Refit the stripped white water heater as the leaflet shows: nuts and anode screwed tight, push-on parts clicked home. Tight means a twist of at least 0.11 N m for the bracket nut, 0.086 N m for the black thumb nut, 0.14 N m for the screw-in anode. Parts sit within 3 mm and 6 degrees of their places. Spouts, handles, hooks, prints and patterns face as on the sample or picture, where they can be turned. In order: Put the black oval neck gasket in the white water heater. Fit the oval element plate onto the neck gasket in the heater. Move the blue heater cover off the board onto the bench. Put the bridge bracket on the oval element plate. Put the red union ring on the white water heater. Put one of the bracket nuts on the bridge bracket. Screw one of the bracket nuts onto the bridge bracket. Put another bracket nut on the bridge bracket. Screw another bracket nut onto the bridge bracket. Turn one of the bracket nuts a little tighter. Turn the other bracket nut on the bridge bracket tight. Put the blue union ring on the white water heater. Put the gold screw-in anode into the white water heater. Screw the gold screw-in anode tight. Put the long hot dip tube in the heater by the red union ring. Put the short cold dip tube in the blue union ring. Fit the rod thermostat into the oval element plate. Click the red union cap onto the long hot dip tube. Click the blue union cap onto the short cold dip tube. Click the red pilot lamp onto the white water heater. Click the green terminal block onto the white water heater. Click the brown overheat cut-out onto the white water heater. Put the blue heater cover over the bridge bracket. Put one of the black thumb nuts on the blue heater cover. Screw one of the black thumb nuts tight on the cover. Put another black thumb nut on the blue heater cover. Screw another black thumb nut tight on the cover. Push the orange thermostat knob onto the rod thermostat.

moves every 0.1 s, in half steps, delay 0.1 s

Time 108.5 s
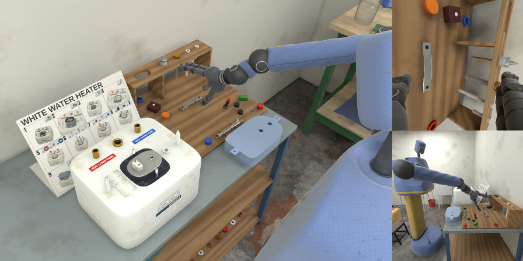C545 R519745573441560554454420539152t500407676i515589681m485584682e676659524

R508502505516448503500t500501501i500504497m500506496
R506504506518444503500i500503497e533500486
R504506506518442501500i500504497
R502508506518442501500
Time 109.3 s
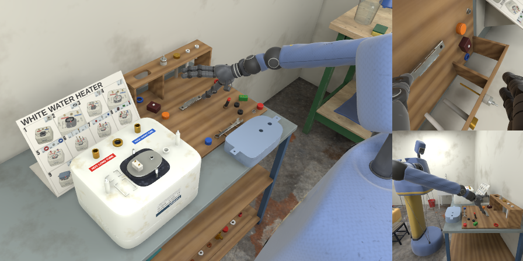C545 R521749575414551504450419470152t500408677i515590678m485590678e683660521

R500506506518444501500
R500506506518444499500
R500510506518444499500
R500508506518446497500
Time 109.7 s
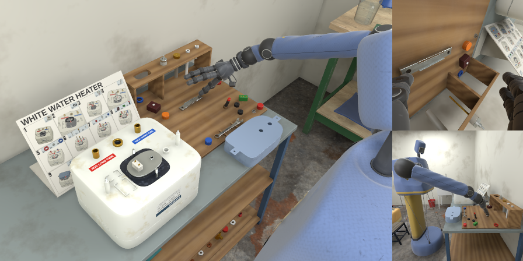C545 R521751576418552476469425442152t500409677i515590678m485590678e669657526

R500508504522448495500
R496504504527450490500t500507499i500491500m500492500e387446525
R496502502531454484500t500511499i500488500m500488500
R496500502535456480500t500510499i500489500m500489500e389442513
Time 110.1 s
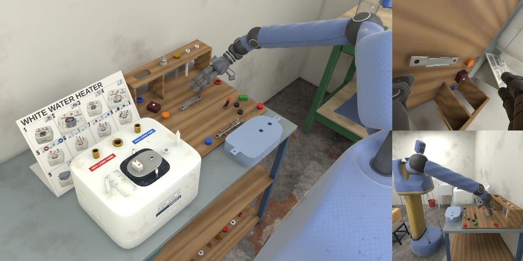C545 R521754577434563459491439421144t500416677i515582679m485582679e649646531

R498504502537456480500t500509500i500489500m500489500e394458509
R500506502537456480500t500507500i500489500m500489500e396464505
R498506500535456480500t500507500i500489500m500489500e398470503
R498506500537456480500t500506500i500489500m500489500e404476498
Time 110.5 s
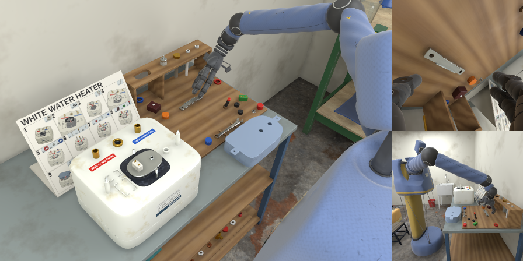C545 R522756579453579460509459409123t500425677i515570678m485570678e635639531

R498508498537456480500t500507500i500489500m500489500e410480496
R500506498537456480500t500507500i500489500m500489500e422486495
R498506498537456480500t500508500i500489500m500489500e434498496
R500510496537456480500t500509500i500489500m500489500e446510497
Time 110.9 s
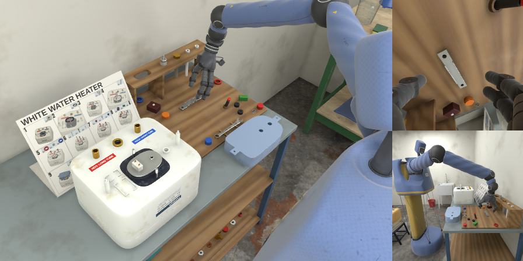C545 R522758579475592471536481409101t500433677i515557678m485557678e620633531

R502510496537456480500t500509500i500488496m500488496e454512497
R502508496537458480500t500509500i500488490m500488490e460506497
R500506496535460482500t500509499i500488484m500488484e466498496
R500508496527468486500t500509500i500489486m500489486e472504498
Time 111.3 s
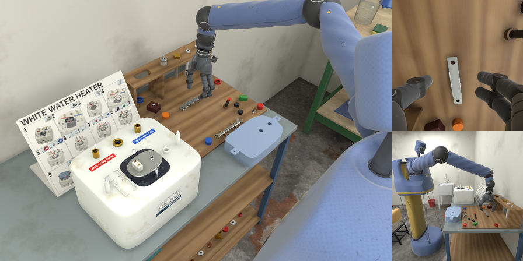C545 R522761580494599491562497421074t500444677i515541672m485541672e613634530

R500518498516482493500t500511492i500489491m500489491e482524501
R500520498t500512488i500491497m500491497e488530503
R502510500502500498500t500512484i500496499m500496499e488518501
Rt500512489i500497500m500497500e490512501
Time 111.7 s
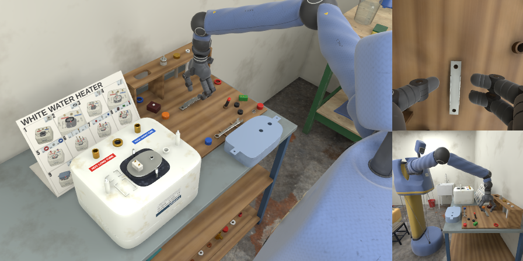C545 R523765580500600500571500429044t500461665i515528660m485528660e611636530

Rt500509494
R500494496t500507498
Rt500497503
Rt500496502i500497499m500497499
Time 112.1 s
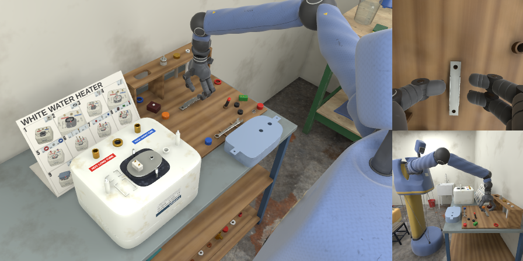C545 R523764580500600500570500429034t500470659i515527660m485527660e611636530

R498504498t500503499i500499500m500499500
R496520500500498502500
R496532500500496502500i500501500m500501500
R500534498i500501500m500501500
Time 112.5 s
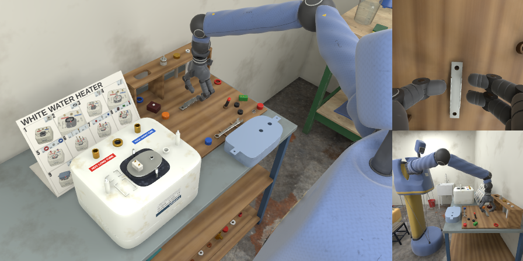C545 R522768581499600500571501430032t500471659i515525660m485525660e610637530

R500528498
R500522498
R500516498
hold
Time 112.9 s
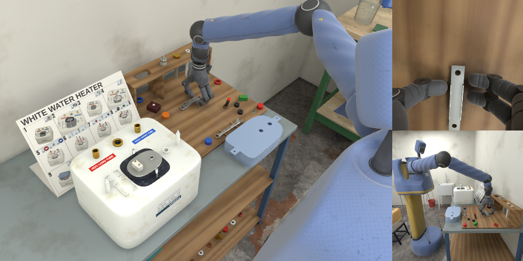C545 R522774581499600500572501430031t500472658i515526660m485526660e609642531

R500498496
Rt500504500i500496500m500496500
Rt500505500i500495500m500495500
Rm500495500
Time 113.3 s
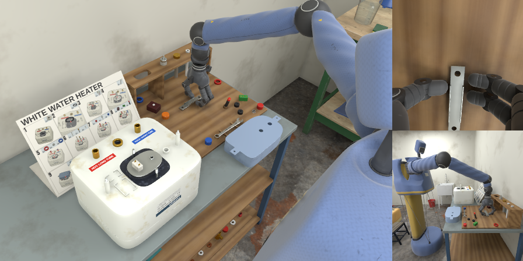C545 R522775581499600500572501430026t500475658i515523660m485523660e609642531

Rt500503500i500495500m500495500
Rt500503500i500495500m500495500
Ri500495500m500495500
Rt500500499i500499499m500499499
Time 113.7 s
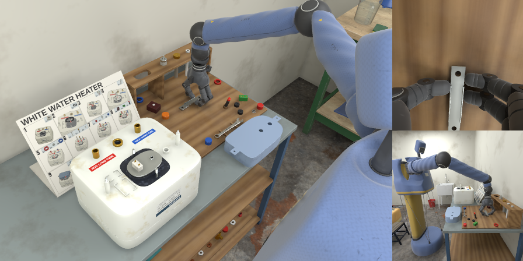C545 R522775581499600500572501430019t500478659i515519660m485519660e609642531

Rt500505496i500496497m500496497
Rt500511493i500492495m500492495
Rt500512494i500491496m500491496
Rt500512495i500490496m500489496
hold
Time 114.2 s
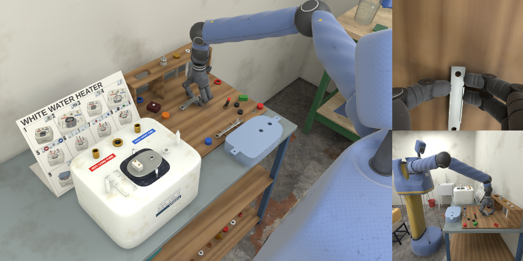C545 R522775581499600500572501430016t500479657i515518659m485518659e609642531

Rm500489495
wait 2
R500492498
R500484498
R500470496
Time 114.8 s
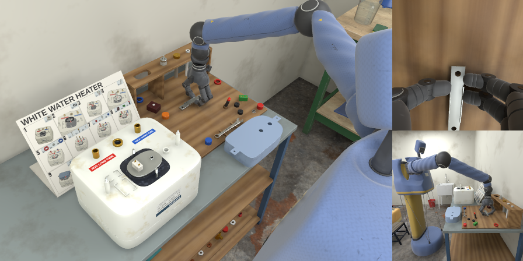C545 R522774581499600500572501430016t500479658i515517659m485518660e609642531

R497456488500498500500
R488444465500488500500
R478438441500478500500e502462496
R473434424500472500500e496458494
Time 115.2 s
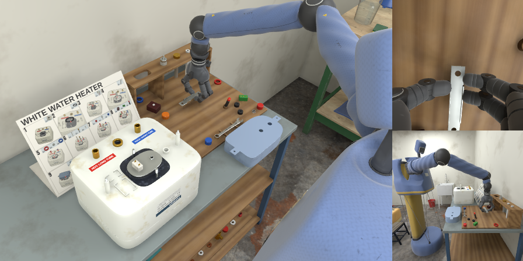C545 R520765576499600501576501435016t500479658i515517659m485518660e611637530

R469432418500470500500e493456492
R467432416498470500500e490460493
R468432414498470498500e487460491
R468434414498470498500e481458489
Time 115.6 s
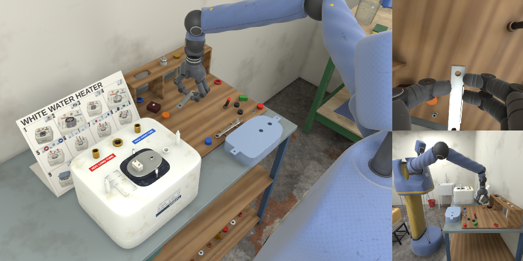C545 R513752559499600501588502453016t500479658i515517659m485518660e612627529

R468432414498470500500
R469430416498470500500
R469434416498470498500
R466432414500470498500
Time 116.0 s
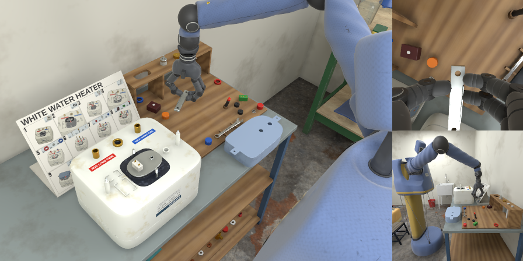C545 R507738541499600501596501474016t500479658i515517659m485518660e610616527

R466434414500470500500
R468434414498468500500e475456482
R468434414498468500500
R466436412498466498500
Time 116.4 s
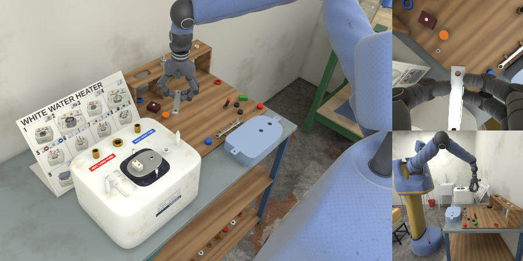C545 R500724523499600501600501497016t500479658i515517659m485518660e605607523

R466440410498466498500
R464446408498466500500
R464452410498468500500e460466476
R466458406498470500500e454468473
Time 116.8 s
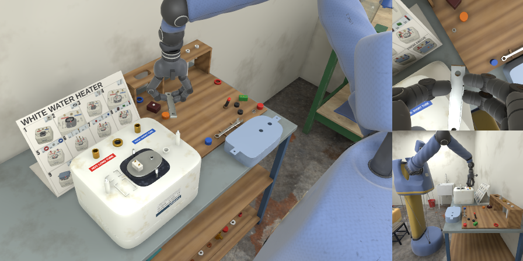C545 R493712504499600500597501522016t500479658i515517659m485518660e598598518

R464464400500474500500
R461478396500474500500
R461490396498472500500i500492497m500488494
R461498396498470498500
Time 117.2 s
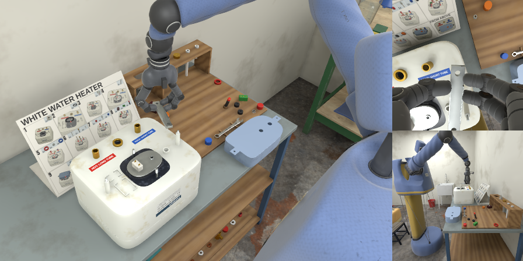C545 R483706480499600501590501545016t500479658i515517659m485518660e584590510

R461504396498468500500e432494468
R461512396498468500500
R463516398500472500500
R466522404500474500500
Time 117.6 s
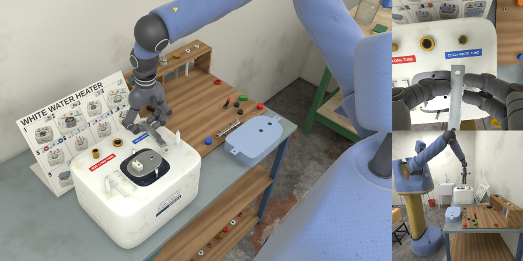C545 R476709460500600500578500562016t500479658i515517659m485518660e572589504

R469526418498476500500
R481532449498484500500
R492532476
R500520494
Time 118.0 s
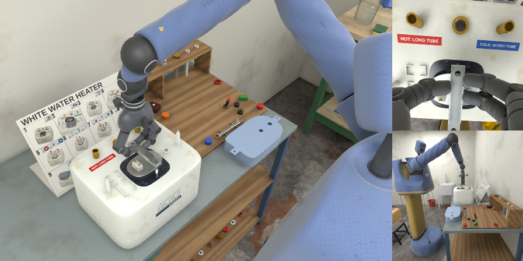C545 R471715446500600500569500573016t500479658i515517659m485518660e559592498

R502504498
hold
hold
hold
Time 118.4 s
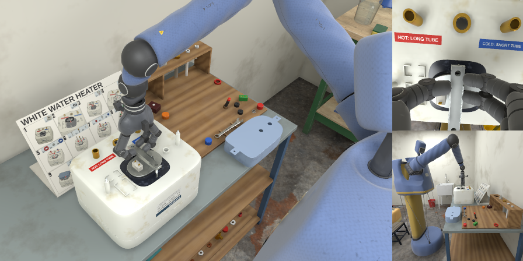C545 R471717446500600500569500573016t500479658i515517659m485518660e558594499

hold
R500498498
R500500498
Re500498500
hold
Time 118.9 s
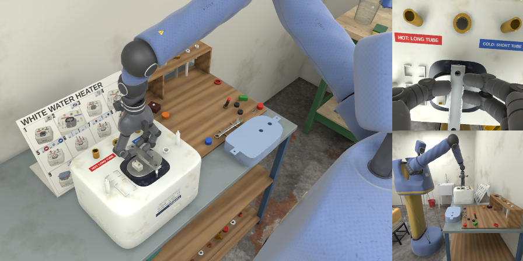C545 R471717446500600500569501572016t500479658i515517659m485518660e558594499

hold
hold
R500498498506500498500
R502500498516498495500
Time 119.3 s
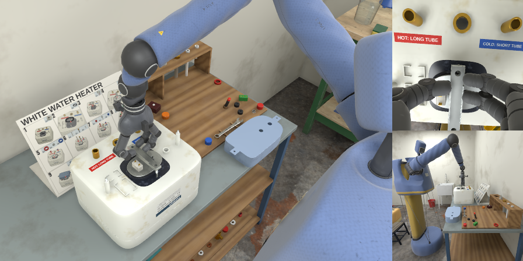C545 R471717446500600500569501572016t500479658i515517659m485518660e558593499

R502504496516498493500
R500506494510500495500
R502508498
R502510500m500488493
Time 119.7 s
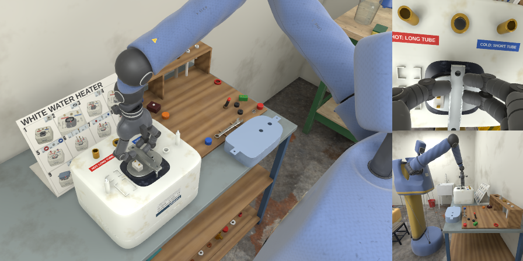C545 R471719446503600509568491572016t500479658i515517659m485518660e552591493

R502510498
R500508496
R500508496
R500508496
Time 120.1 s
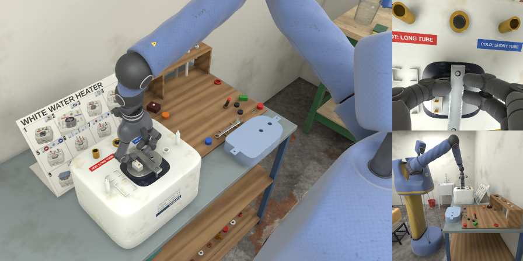C545 R471722447503600509568491572016t500479658i515517659m485518660e551593493

R500506496
R500506498
R500504498
R500496496
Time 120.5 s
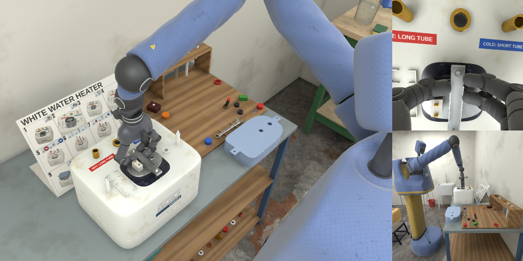C545 R471723447503600509568491572016t500479658i515517659m485518660e551593494

hold
R500498498
hold
hold
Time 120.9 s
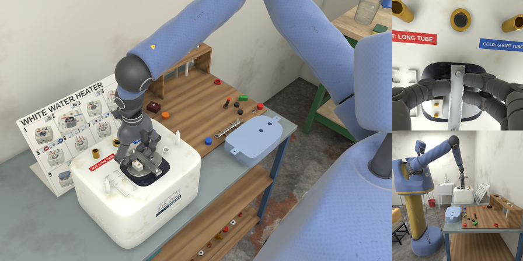C545 R471723447503600509568491572016t500479658i515517659m485518660e551593494

hold
R500498496t500509496i500494498m500490494
Rt500504498i500497499m500496498
Rt500499500i500501500m500501500
Rt500498500i500502500m500502500
Rt500497500i500504500m500503500
